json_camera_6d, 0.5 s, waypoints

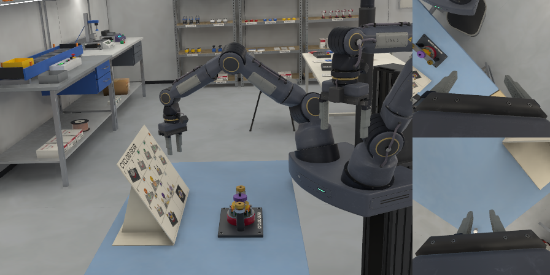R -128 52 2128, 6 96 29, -74 24 -63, 38. L 352 -23 1353, 5 96 29, 65 19 -74, 110. Base. Camera 775, -5 -95 -29
{"right": {"position": [-0.128, 0.052, 2.128], "rotation": [0.672, 0.177, -0.719, -0.738, 0.235, -0.632], "gripper": 0.038}, "left": {"position": [0.352, -0.023, 1.353], "rotation": [0.762, -0.223, 0.608, 0.646, 0.190, -0.740], "gripper": 0.110}, "base": [0.000, 0.000, 0.000]}

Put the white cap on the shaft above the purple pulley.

{"right": {"position": [-0.178, 0.061, 2.239], "rotation": [0.690, 0.176, -0.702, -0.722, 0.238, -0.650], "gripper": 0.038}, "left": {"position": [0.352, -0.023, 1.353], "rotation": [0.762, -0.224, 0.608, 0.646, 0.189, -0.740], "gripper": 0.110}, "base": [0.000, 0.000, 0.000]}
